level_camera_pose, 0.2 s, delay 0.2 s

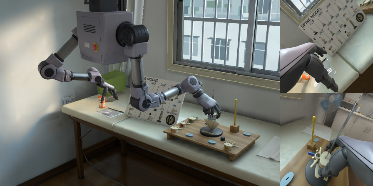R 400 696 1777, 21 95 23, 74 -1 -67, 61, tips 15 9 124, 24 84 125, 5 84 125, -11 40 65, -27 38 59. L -214 721 2130, 0 100 0, -79 0 -61, 96, tips 15 12 123, 26 -105 124, 5 -106 125, -16 -106 122, -40 -102 103. Base. Camera 866, 0 30 95, 100 1 0
R600674694521595523574499433061t500500500i500500500m500500500r500500500l500500500 L446680782500600500421500439096t500500500i500500500m500500500r500500500l500500500 B500500500

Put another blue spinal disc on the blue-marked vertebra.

R595672689521595523574499433060r500499501l500500501
